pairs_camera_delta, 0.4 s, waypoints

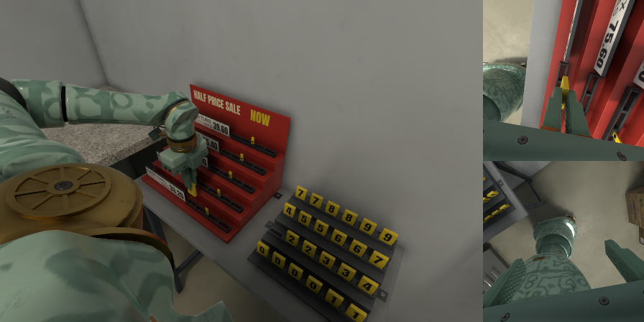R 286 147 17, 0 78 62, 56 52 -65, 110. L -139 58 641, 1 79 62, 63 -48 61, 7. Base. Head 56 38. Camera 553, 0 -78 -62

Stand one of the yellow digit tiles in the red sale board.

R: position x=+1 y=+0 z=+0 | L: position x=-5 y=+13 z=+13 rotation rx=+0.2 ry=-0.1 rz=+0.0 grip=-7 | base forward=+0 left=+0 turn_left=+0.0 | head pan=-0.1 tilt=+0.0
